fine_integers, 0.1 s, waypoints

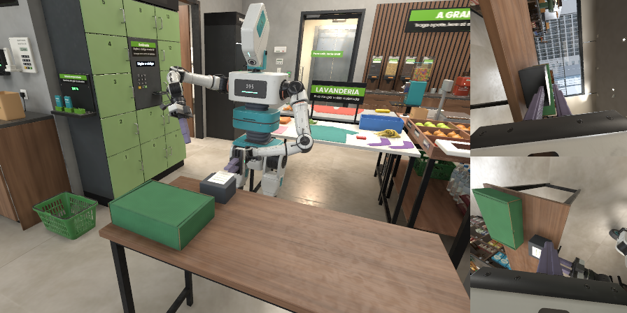R 604 -83 191, 26 45 -85, -93 -10 -34, 0. L 589 126 77, 99 12 0, 0 0 100, 24. Base. Camera 1473 665 558, -81 -46 -36, -50 87 2
60399,-8277,19091,-19990,16553,1258,0,58921,12579,7721,11516,12934,12944,2361,0,0,0

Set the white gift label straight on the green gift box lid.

60398,-8276,19095,-19990,16552,1257,0,58860,12527,7815,11515,12893,12959,0,36,0,0
